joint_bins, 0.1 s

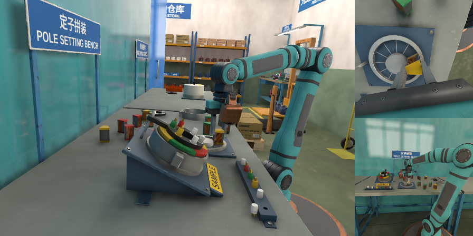R joints -51 -20 123 0 77 -73, 305 299 63, -1 0 -100, -83 -56 0, 37. Base. Camera 139 1194 321, 35 -91 -23, -93 -37 6

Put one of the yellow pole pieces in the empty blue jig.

128 128 128 128 128 128 117 128 128 128
